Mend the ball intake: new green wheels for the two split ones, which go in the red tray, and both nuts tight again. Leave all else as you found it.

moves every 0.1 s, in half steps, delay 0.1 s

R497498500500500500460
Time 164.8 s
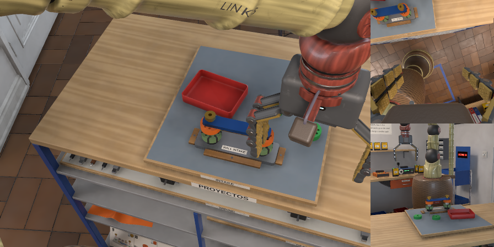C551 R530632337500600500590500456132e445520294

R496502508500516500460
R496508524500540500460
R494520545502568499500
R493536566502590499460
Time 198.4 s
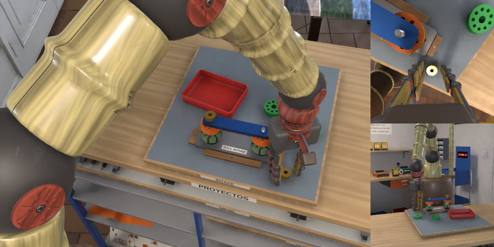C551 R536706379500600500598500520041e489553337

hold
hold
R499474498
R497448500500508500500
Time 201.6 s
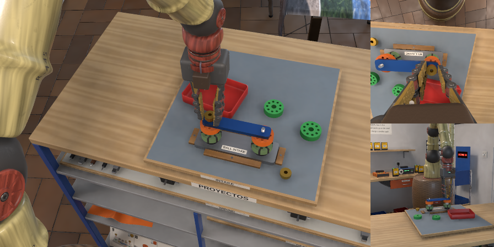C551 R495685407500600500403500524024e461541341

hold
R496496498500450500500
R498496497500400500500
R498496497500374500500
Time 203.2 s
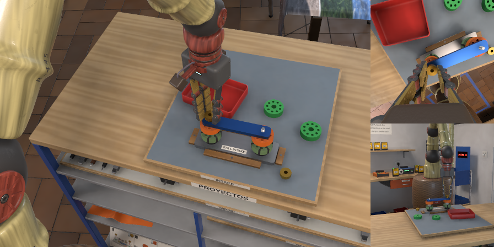C551 R495685407500600500583500444023e461541341

R496496501500372500500
R496496501500372500500
R496496501502370499500
R494496499502370499500
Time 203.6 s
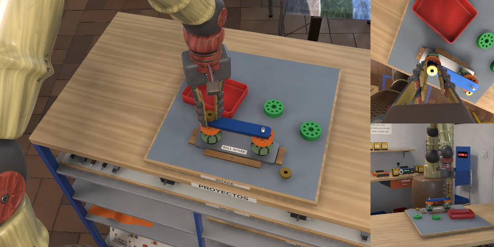C551 R495685407500600500596500529023e461541341

R494496499500372500500
R494496499500372500500
R494496499500372500500
R494496499500370500500
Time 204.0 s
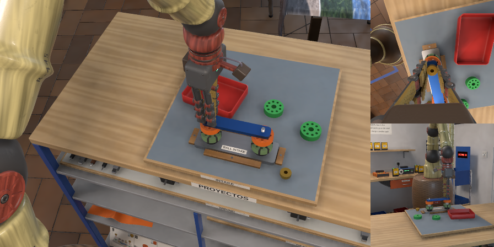C551 R495684407500600500537500593023e461541341

R496496498500370500510
R496496498500372500500
R496496498500380500500
R496496498500420500500
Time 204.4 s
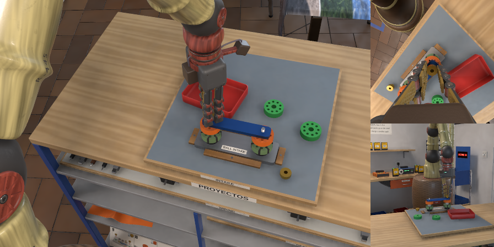C551 R495684407500600500450500587023e461541341

R499496498500474500500
R500496497500544500500
R500498497500596500500
R500496497500622500500
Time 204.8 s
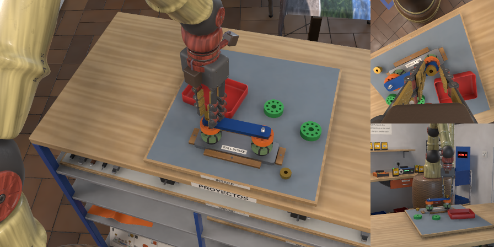C551 R494684407500600500432500573033e461541341

R500498497501628502500
R500496497503628500500
R500498497500628500500
R500496497500628500500
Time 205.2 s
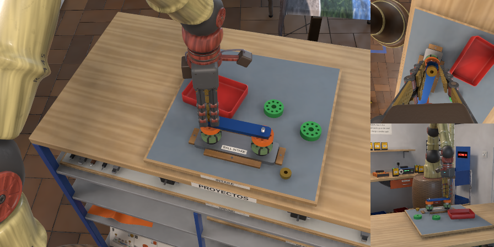C551 R494684407500600500513500599033e461541341

R502498499500628500500
R500496497500626500500
R500498497501626502500
R500496497501628502500
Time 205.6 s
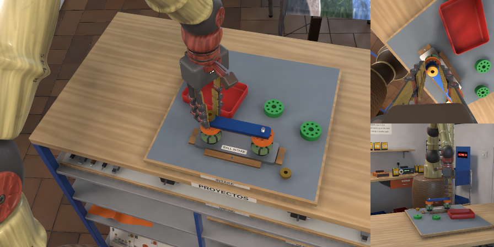C551 R494684407500600500585500552033e461541341

R502496496500628500500
R500496497500628500500
R500498497500628500500
R500498497501628502500
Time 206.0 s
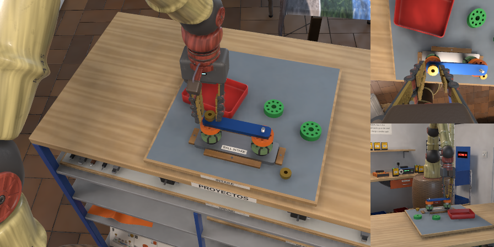C551 R494684407500600500594500466033e461541341

R500496497501626502500
R500496497501626502500
R500496497500628500500
R500498497500628500500
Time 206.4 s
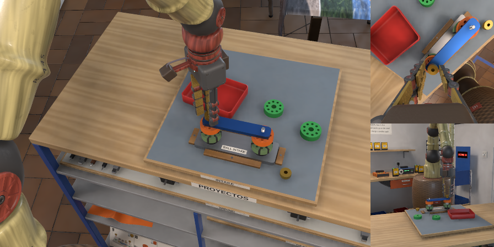C551 R494684407500600500532500405033e461541341

R500498497500626500500
R500498497500626500500
R502496499500628500500
R500496497502628499500
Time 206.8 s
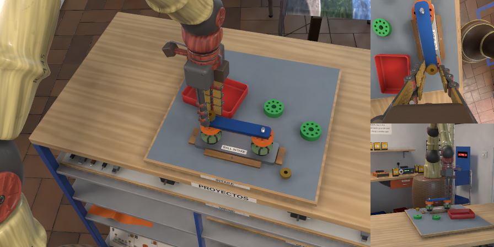C551 R494684407500600500446500416033e461541341

R500496497503628500485
R500496497501628502500
R500496497501620502500
R502498499500576500500
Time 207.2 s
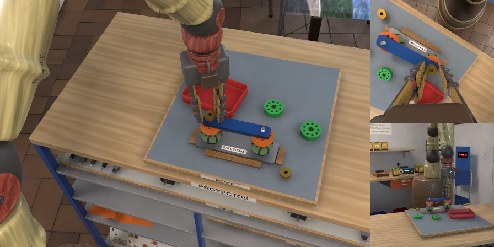C551 R494684407500600500400500490033e461541340

R500498497500530500500
R499496498500506500500
R496496498
hold
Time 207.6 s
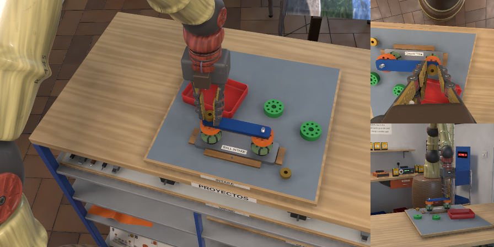C551 R495684407500600500403500525024e461541340

R496496498500498500493
hold
hold
R496496498500450500500
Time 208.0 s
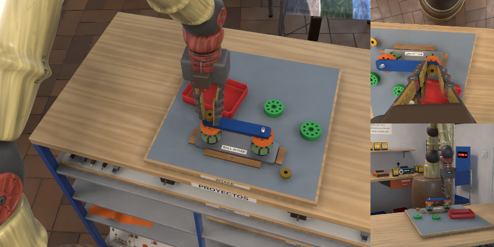C551 R495684407500600500403500525023e461541340

R496496498500400500500
R497496500500372500500
R497496500500370500500
R497496500500370500500
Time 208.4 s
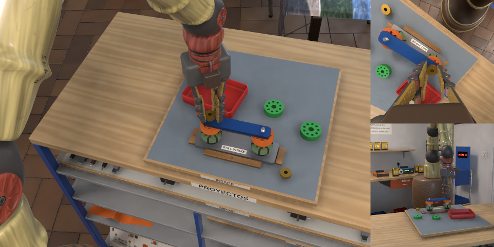C551 R495684407500600500408500460023e461541340

R497496500500370500500
R497496500500370500500
R497496500500370500500
R497496500500370500500
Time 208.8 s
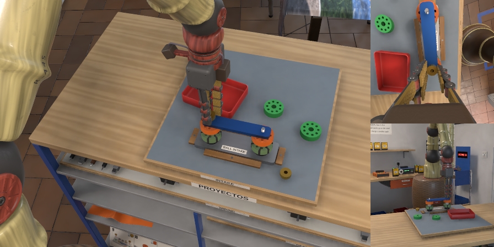C551 R495684407500600500473500404023e461541341

R497496500500370500500
R497496500500370500500
R497496500500370500500
R497496500500370500500
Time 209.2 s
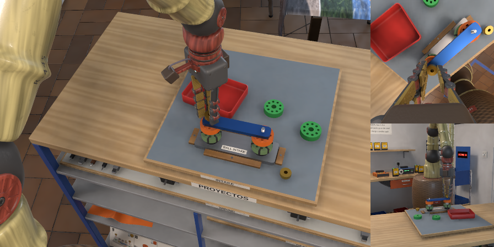C551 R495684407500600500559500419023e461541340

R497496500500370500500
R497496500500370500500
R496496501500370500500
R496496501500370500500
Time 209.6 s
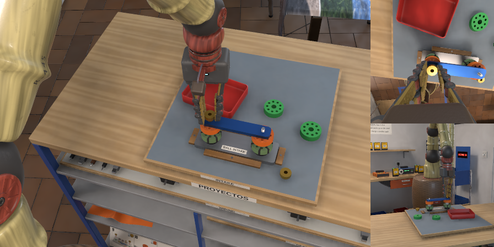C551 R495684407500600500600500495023e461541340

R496496501500370500500
R496496501500370500500
R494496499500370500500
R496496498500370500500
